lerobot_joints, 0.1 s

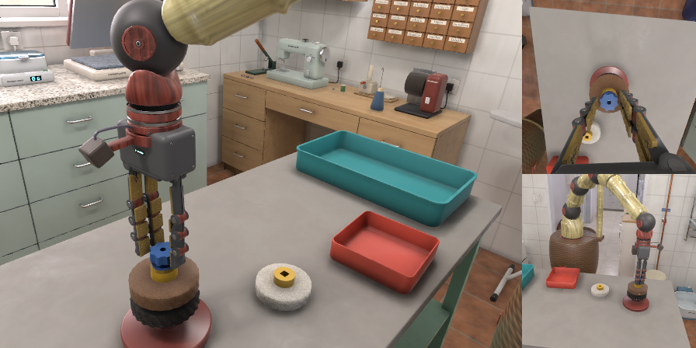R joints -52 36 20 62 0 62 125, 480 576 162, 0 -1 -100, 95 30 -1, 43. Torso joints 262. Camera 43 750 501, 71 -55 -43, -59 -81 6
{"j1.pos": -52.0, "j2.pos": 36.4, "j3.pos": 19.6, "j4.pos": 62.3, "j5.pos": 0.0, "j6.pos": 61.8, "j7.pos": 124.6, "grip.pos": 33, "t1.pos": 262.4}

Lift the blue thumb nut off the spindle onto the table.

{"j1.pos": -52.0, "j2.pos": 36.2, "j3.pos": 19.7, "j4.pos": 62.5, "j5.pos": 0.2, "j6.pos": 61.5, "j7.pos": 124.5, "grip.pos": 4, "t1.pos": 262.4}
